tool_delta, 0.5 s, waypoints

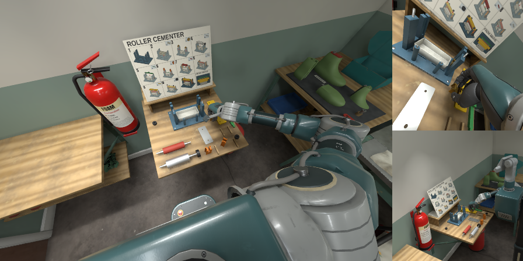R 90 611 449, -3 100 8, -32 -9 94, 16, tips 15 33 124, 21 64 125, 4 64 125, -12 59 122, -27 61 109. Base. Head -19 59. Camera 690, 0 86 51, 100 0 0

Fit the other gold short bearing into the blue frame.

R522519430500503464486t500511497i499493498m500495498r500500500l499501500 B499500499
